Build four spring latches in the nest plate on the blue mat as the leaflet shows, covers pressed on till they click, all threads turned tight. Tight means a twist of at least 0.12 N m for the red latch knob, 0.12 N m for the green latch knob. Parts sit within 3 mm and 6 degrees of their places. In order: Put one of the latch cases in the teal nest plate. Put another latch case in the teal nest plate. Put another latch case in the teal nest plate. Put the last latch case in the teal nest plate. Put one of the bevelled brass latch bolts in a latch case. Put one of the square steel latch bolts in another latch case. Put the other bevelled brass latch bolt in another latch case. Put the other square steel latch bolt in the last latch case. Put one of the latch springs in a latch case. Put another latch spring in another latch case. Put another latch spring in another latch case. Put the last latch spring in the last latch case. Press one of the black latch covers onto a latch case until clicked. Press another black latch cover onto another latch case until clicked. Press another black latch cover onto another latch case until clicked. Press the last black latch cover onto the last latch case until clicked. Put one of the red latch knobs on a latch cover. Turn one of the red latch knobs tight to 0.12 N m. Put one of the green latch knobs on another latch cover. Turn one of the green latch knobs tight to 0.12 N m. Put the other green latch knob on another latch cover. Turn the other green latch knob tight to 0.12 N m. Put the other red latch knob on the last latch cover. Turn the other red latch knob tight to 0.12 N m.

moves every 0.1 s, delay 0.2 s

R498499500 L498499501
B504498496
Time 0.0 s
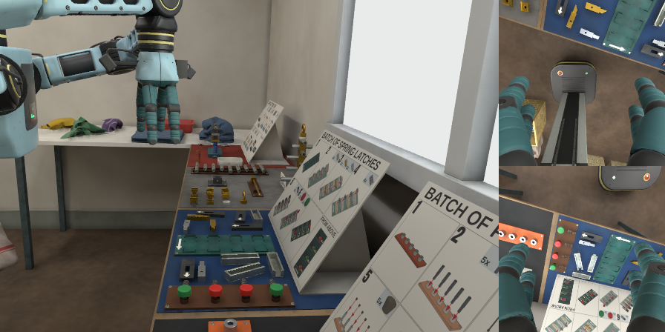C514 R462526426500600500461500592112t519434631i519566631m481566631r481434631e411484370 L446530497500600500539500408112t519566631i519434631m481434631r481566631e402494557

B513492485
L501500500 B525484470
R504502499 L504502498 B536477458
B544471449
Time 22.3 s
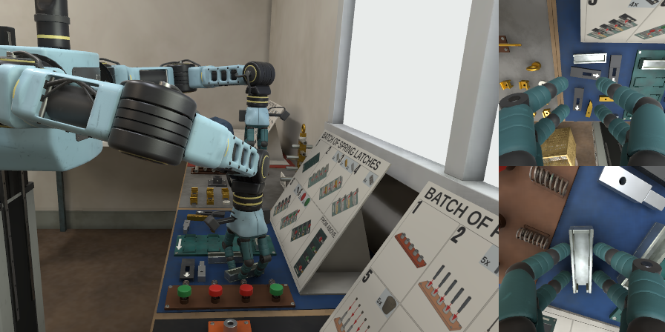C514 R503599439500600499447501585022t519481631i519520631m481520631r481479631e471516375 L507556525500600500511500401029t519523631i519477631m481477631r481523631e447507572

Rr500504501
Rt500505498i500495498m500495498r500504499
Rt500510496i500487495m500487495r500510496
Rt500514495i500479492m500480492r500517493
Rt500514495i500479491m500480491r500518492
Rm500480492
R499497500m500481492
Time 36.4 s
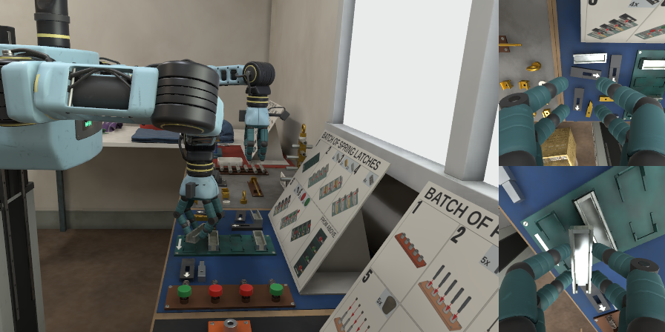C514 R475591468500600499596499473018t519482630i519517631m481517630r481482630e478510396 L507556525500600500511500401029t519523631i519477631m481477631r481523631e447507572

R492508505500484500500
R496506501
hold
R499501499501500500500
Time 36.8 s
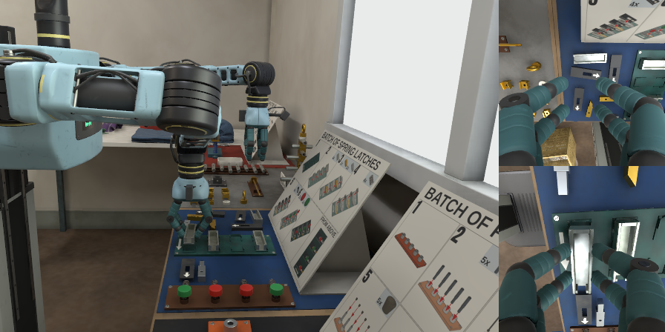C514 R470593472500600500600500509018t519482630i519517631m481517630r481482630e479512401 L507556525500600500511500401029t519523631i519477631m481477631r481523631e447507572

hold
hold
R499500499500500500500
hold
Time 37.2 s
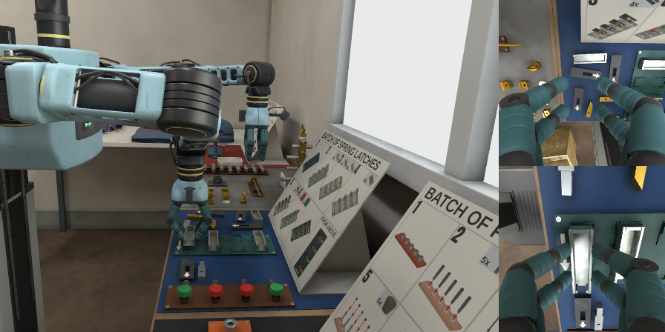C514 R470594472500600500599500511018t519482630i519517631m481517630r481482630e479512401 L507556525500600500511500401029t519523631i519477631m481477631r481523631e447507572

R500501499
R500503499500499500500
R500505500
R500505500
R499505499
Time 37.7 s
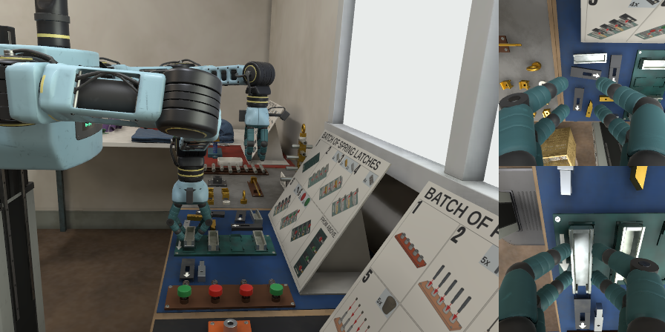C514 R470595472500600500599500511018t519482630i519517631m481517630r481482630e479512401 L507556525500600500511500401029t519523631i519477631m481477631r481523631e447507572

R499504499
R499503499
R499502499
hold
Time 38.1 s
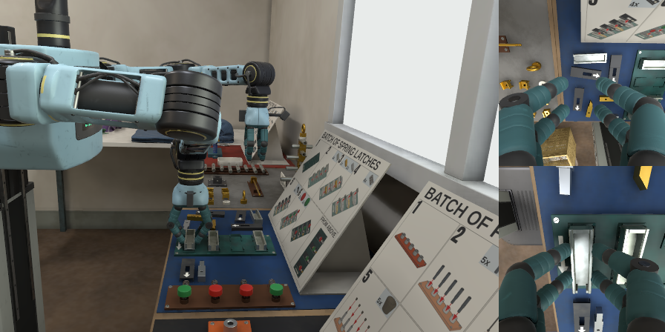C514 R470597472500600500599500512018t519482630i519517631m481517630r481482630e479513401 L507556525500600500511500401029t519523631i519477631m481477631r481523631e447507572

R499501500
hold
hold
hold
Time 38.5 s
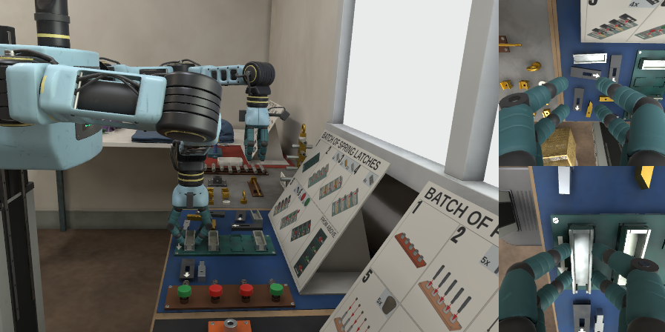C514 R470598472500600500599500512018t519482630i519517631m481517630r481482630e479514401 L507556525500600500511500401029t519523631i519477631m481477631r481523631e447507572

Rt500506498i500490496m500491497r500509497 L499502499500504500500
Rt500499500i500499500m500501500r500501500 L499505499500509500500
Rt500498500i500502500m500502500r500498500 L500509498500516500500
R499498500t500496500i500503500m500503500r500497500 L500513498500521500500
R499494500r500497500 L500518497500526500500
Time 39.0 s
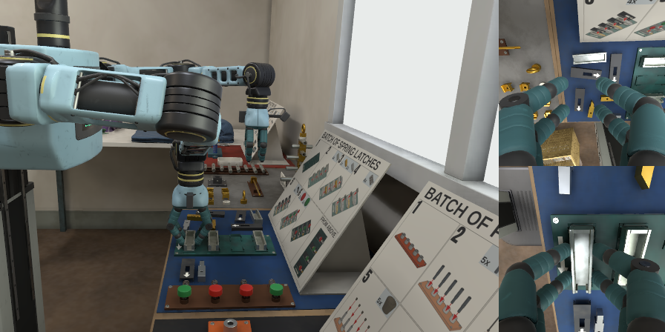C514 R470597472500600500599500512020t519481631i519518631m481518631r481481631e479514402 L507557525500600500505500400029t519523631i519477631m481477631r481523631e447507572

R500487499500501499500 L500522497500529500500
R503479496500505499500i500502500m500502500r500499500 L501526496500530499500
R506472492500510500500i500502500m500502500r500499500 L501528496500531499500
R515468485500518500500t500499500i500502500m500502500 L501529495500531499500
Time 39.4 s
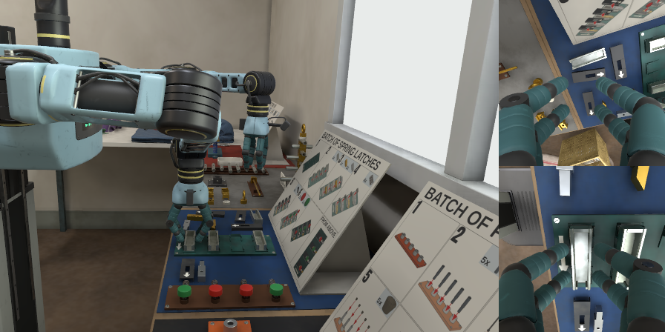C514 R470596472500600500599500511026t519478631i519520631m481520631r481479631e479513401 L508563525499600500480500402029t519523631i519477631m481477631r481523631e447509571

R524466477500525500500e495479472 L501529495500531500500
R532464470500530500500 L501530495500531500500e504511495
R538463465500534500500 L501530495500531500500e505509494
R540462462500536501500r500499500 L501530496500532499500
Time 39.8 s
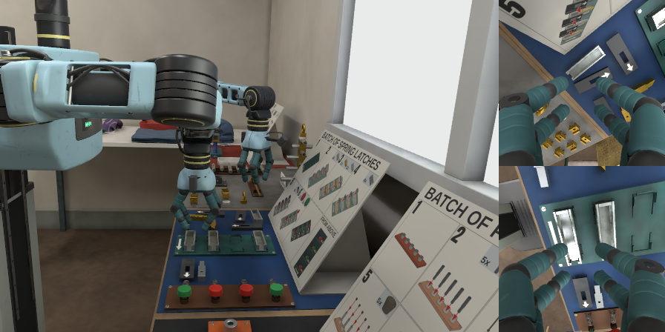C514 R475585467501600500600499490029t519477631i519522631m481522631r481478631e478508395 L508573523500600500444500417029t519523631i519477631m481477631r481523631e448513570

R542463461499537501500 L501530496500532499500
R543465460499537500500 L501528496500531499500
R544467459499537500500 L500526496500531500500
R545471458499537500500 L500522497499529500500
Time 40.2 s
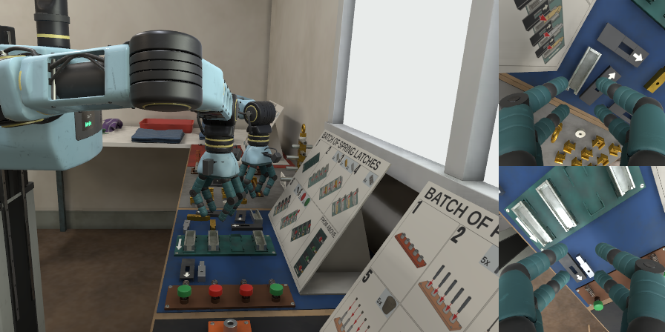C514 R489573455500600501588500452029t519477631i519523631m481523631r481477631e474501383 L509583522500600500418500443029t519523631i519477631m481477631r481523631e449517569

R545474458499537500500 L500518498500527500500
R544476460499537500500 L500513498500523499500
R540479463499537500500 L500509498500518499500
R534482468500535499500 L499505499500511500500
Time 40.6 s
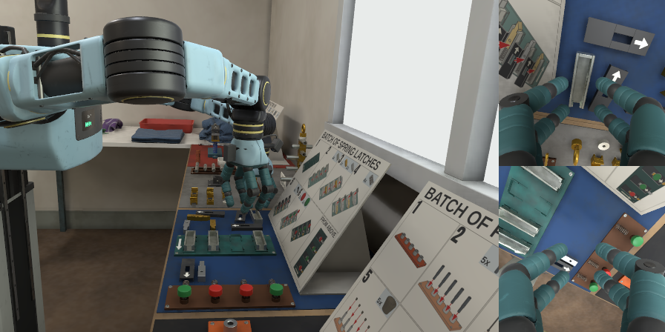C514 R504563441499600500560501420029t519477631i519523631m481523631r481477631e470498374 L510591521500600500404500472029t519523631i519477631m481477631r481523631e450520567

R528485473500532499500
R521489479499527499500
R515492485499521500500 L499500500
R509495492499513500500
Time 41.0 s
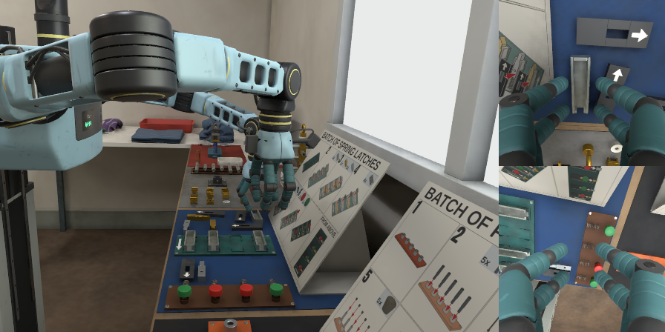C514 R514558432500600501529501404029t519477631i519523631m481523631r481477631e467497370 L510593521500600500401500484029t519523631i519477631m481477631r481523631e450521567

hold
hold
hold
hold
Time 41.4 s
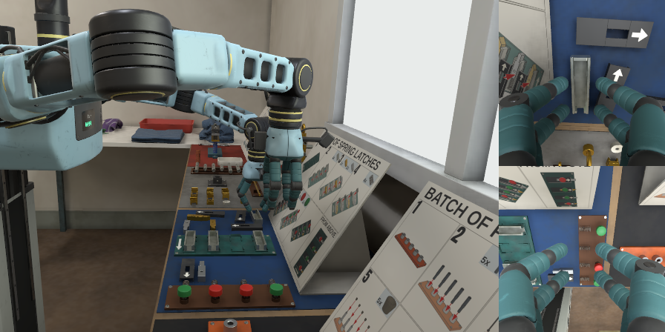C514 R518556428499600500511500401029t519477631i519523631m481523631r481477631e467497370 L510593521500600500401500484029t519523631i519477631m481477631r481523631e450521567

L499502500
L499506500
L499511500
L499513500
L499513500
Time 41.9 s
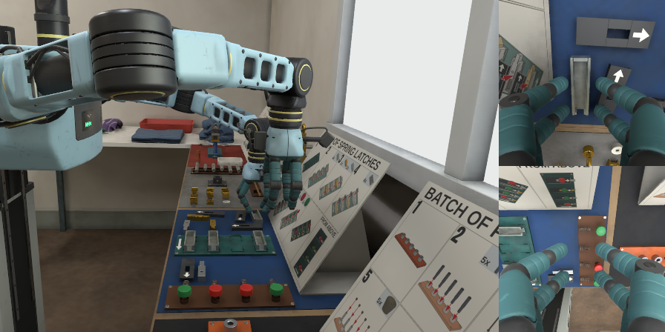C514 R518556428500600500511500401029t519477631i519523631m481523631r481477631e467497370 L510594521500600500401500484029t519523631i519477631m481477631r481523631e451521566

L499510500
L500506500
hold
L499503500499500499500
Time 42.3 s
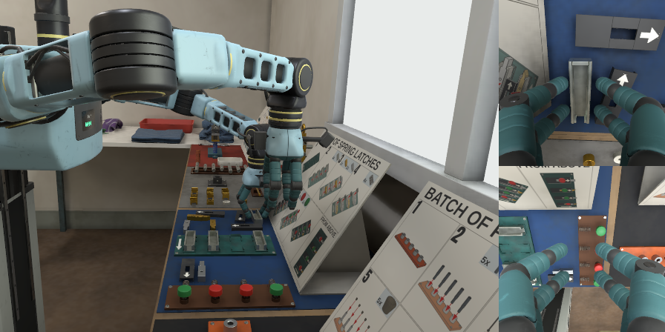C514 R518556428500600500511500401029t519477631i519523631m481523631r481477631e467497370 L510598521500600500401500484029t519523631i519477631m481477631r481523631e451523566

L499503500
hold
Lr500505502
Lt500496500i500505500m500505500r500498501
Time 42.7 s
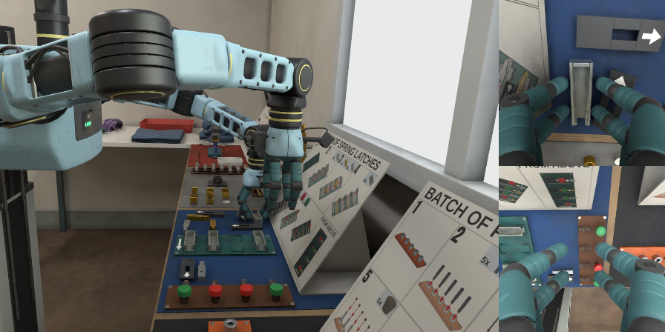C514 R518556428499600500511500401029t519477631i519523631m481523631r481477631e467497370 L510598520500600500401500484029t519523631i519477631m481477631r481520630e451523565

hold
Lt500496500r500497501
Lt500496500i500499500m500499500r500503501
Lt500496501i500499500m500499500
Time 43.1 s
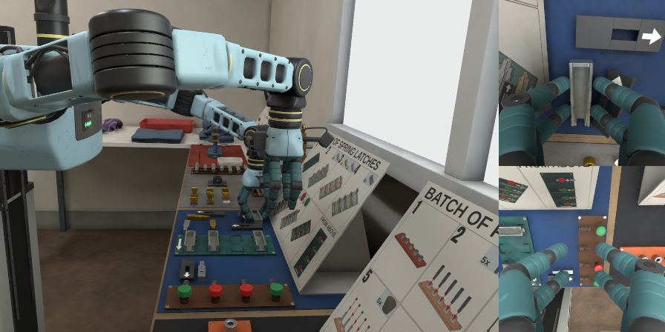C514 R518556428500600500511500401029t519477631i519523631m481523631r481477631e467497370 L510598520500600500401500484024t519520631i519480631m481480631r481518630e451523566

Lt500498500
Lt500497499i500509498m500509498r500494499
Lt500493496i500517494m500517494r500486495
Lt500489495i500523491m500523491r500480492
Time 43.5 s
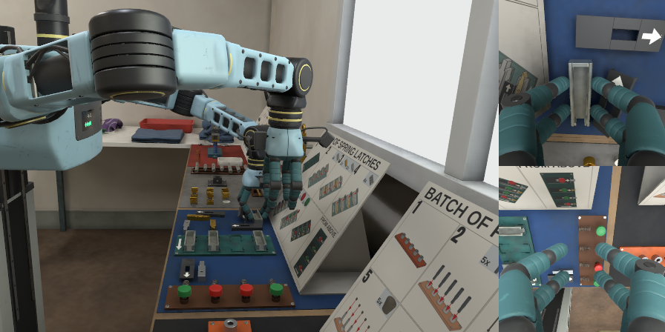C514 R518556428500600500511500401029t519477631i519523631m481523631r481477631e467497370 L510598520500600499401500484022t519517632i519479631m481479631r481518630e451523566

Lt500489495i500521492m500521492r500481492
L499498500i500519492m500519492
L499496500
L499492500
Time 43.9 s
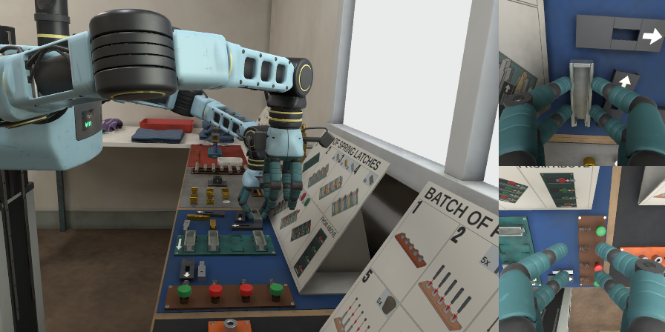C514 R518556428499600500511500401029t519477631i519523631m481523631r481477631e467497370 L510599521500600500401500484018t519517630i519482631m481482631r481516630e451523566

L499488499
L498484497500498500500
L497481493500490500500
L496481487500479500500
